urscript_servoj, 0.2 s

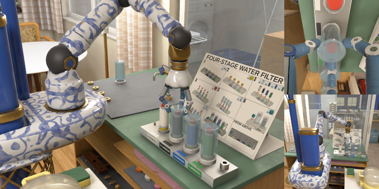R joints -9 50 -77 113 56 66 -64, 352 -298 161, 1 0 -100, 89 -46 1, 47, tips 0 -32 146, 28 15 146, -27 16 146. Torso joints 534. Base. Camera -338 -1121 659, 51 77 -38, 83 -55 -1
servoj([-0.1591, 0.8733, -1.3471, 1.9655, 0.9687, 1.1578, -1.1131])
rq_move(170)
set_thumb([0.000, -0.032, 0.146])
set_index([0.028, 0.015, 0.146])
set_middle([-0.027, 0.016, 0.146])
set_torso([0.534])
set_base([0.000, 0.000, 0.0000])

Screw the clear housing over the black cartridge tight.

servoj([-0.1749, 0.9586, -1.4143, 1.9614, 1.0400, 1.2353, -0.6476])
rq_move(196)
set_thumb([0.000, -0.016, 0.140])
set_index([0.008, 0.005, 0.138])
set_middle([-0.007, 0.005, 0.137])
set_torso([0.535])
